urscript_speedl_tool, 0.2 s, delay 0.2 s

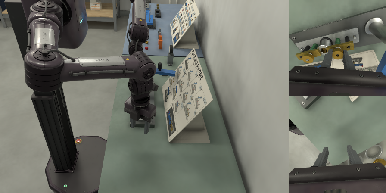R -1 708 666, 0 100 0, 86 0 -51, 50. L 13 775 1021, 19 98 -7, 36 0 93, 27. Base. Camera 1754, 2 64 77, 100 -3 0

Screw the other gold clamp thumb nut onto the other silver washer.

speedl(in_tool([0.000, 0.000, 0.000, 0.00, 0.00, 0.00]), a=5) # right
rq_move(139) # right
speedl(in_tool([0.000, 0.000, 0.000, 0.00, 0.00, 0.00]), a=5) # left
rq_move(167) # left
set_base([0.000, 0.000, 0.00])
